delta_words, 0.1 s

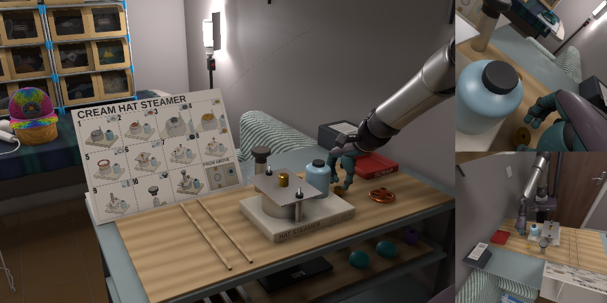R 293 541 1012, 0 100 0, -44 0 90, 31, tips 16 23 124, 23 70 125, 6 70 125, -10 41 63, -21 39 59. Base. Camera 586, -1 40 92, 100 2 0

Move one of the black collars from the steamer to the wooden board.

R right 0 open 1t499499501i500502501m500499500r500500502l500501500 B500500500
